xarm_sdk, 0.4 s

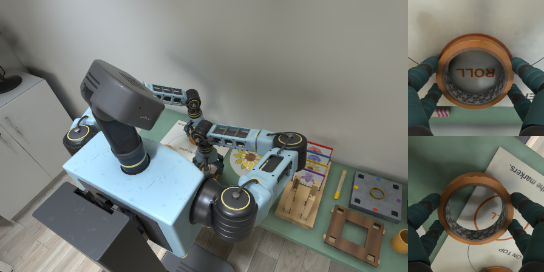R 349 11 59, -1 -1 -100, -50 87 -1, 76, tips 19 -47 131, 19 46 132, -19 47 132, -19 -47 131. L 524 167 27, 0 0 -100, 0 100 0, 77, tips 18 45 131, 19 -48 132, -19 -49 132, -19 46 132. Base. Camera -152 -349 923, 55 40 -73, 49 -87 -10
right.set_servo_cartesian([349.4, 10.7, 59.1, -179.6, -0.6, -150.3])
right.set_gripper_position(579)
right.move_thumb(18.5, -46.5, 131.2)
right.move_index(18.6, 45.8, 131.7)
right.move_middle(-18.6, 46.9, 131.5)
right.move_ring(-18.6, -47.5, 131.5)
left.set_servo_cartesian([524.4, 167.3, 26.9, -179.8, 0.1, 179.8])
left.set_gripper_position(587)
left.move_thumb(18.4, 45.3, 131.1)
left.move_index(18.6, -48.0, 131.6)
left.move_middle(-18.6, -48.8, 132.2)
left.move_ring(-18.6, 46.0, 132.0)
base.move(0.0, 0.0, 0.0)

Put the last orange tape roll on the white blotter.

right.set_servo_cartesian([360.9, 74.6, 28.8, -179.9, -0.1, -150.3])
right.set_gripper_position(466)
right.move_thumb(18.6, -34.6, 131.2)
right.move_index(18.6, 26.2, 130.8)
right.move_middle(-18.6, 26.2, 130.8)
right.move_ring(-18.6, -26.8, 130.8)
left.set_servo_cartesian([524.4, 167.7, 26.9, -179.8, 0.1, 179.8])
left.set_gripper_position(476)
left.move_thumb(18.5, 35.8, 131.2)
left.move_index(18.6, -30.5, 131.5)
left.move_middle(-18.6, -31.7, 132.6)
left.move_ring(-18.6, 28.0, 131.6)
base.move(-0.1, 0.0, 0.0)
